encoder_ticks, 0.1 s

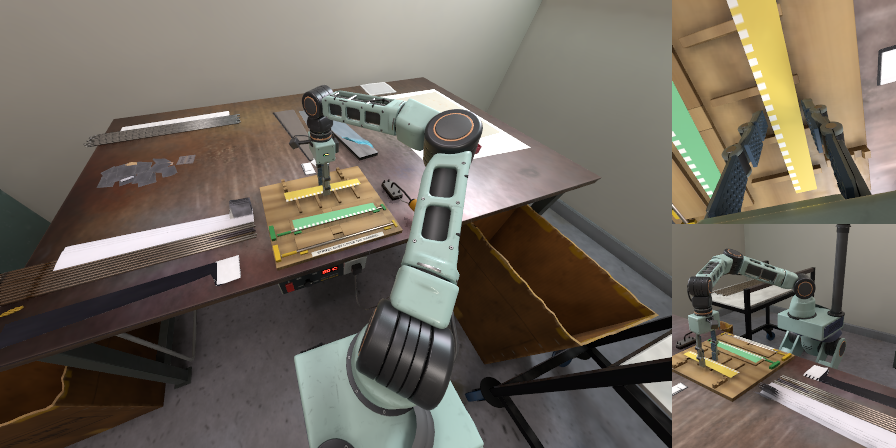R joints 44 68 81 82 -67 85 124, 600 -40 843, 0 -1 -100, 100 1 0, 48. Torso joints 236. Base. Head -18 50. Camera -7 111 1368, 61 -20 -77, -31 -95 0
2553,2820,2966,2978,1286,3012,3455,48,236,0,0,2048,1843,2616

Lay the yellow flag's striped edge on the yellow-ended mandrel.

2557,2820,2969,2979,1289,3010,3453,39,236,0,0,2048,1843,2616
